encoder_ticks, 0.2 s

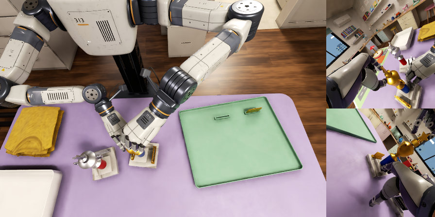R joints 78 18 -97 111 -153 65 -115, 504 96 40, 27 4 -96, 72 65 23, 96, tips 15 -12 123, 21 106 124, 4 107 125, -13 107 122, -28 104 102. L joints 106 63 -99 108 103 -35 -5, 574 174 220, 23 -25 -94, -63 70 -34, 18, tips 15 -23 124, 15 -68 125, 7 -44 74, -10 -40 66, -21 -39 60. Torso joints 590. Base. Camera 702 288 700, -44 -5 -89, 0 100 -6
2935,2251,949,3311,302,2783,736,96,15,-12,123,21,106,124,4,107,125,-13,107,122,-28,104,102,3249,2765,916,3281,3216,1648,1986,18,15,-23,124,15,-68,125,7,-44,74,-10,-40,66,-21,-39,60,590,0,0,2048

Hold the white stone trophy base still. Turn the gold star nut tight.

2937,2246,946,3299,323,2781,726,96,15,-12,123,22,105,125,5,105,127,-13,107,122,-28,104,102,3267,2770,900,3328,3167,1657,2054,20,15,-23,124,15,-72,125,7,-44,74,-10,-40,65,-21,-39,60,590,0,0,2048
